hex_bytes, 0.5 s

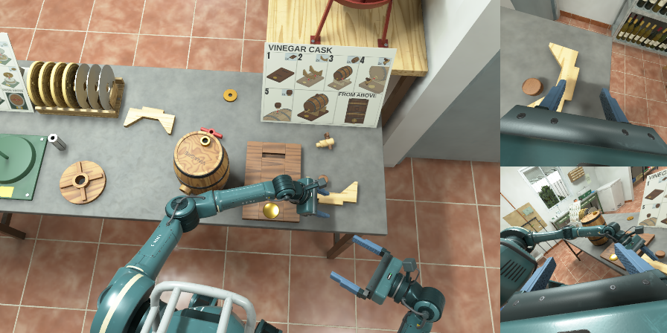R 239 1054 158, -82 20 54, 57 25 78, 110. L 243 1320 370, 70 71 -5, -6 0 -100, 64. Base. Camera 1377, 0 93 36, 100 0 0

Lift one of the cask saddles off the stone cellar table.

80080080080080080000074568374478A8268696A7800800800
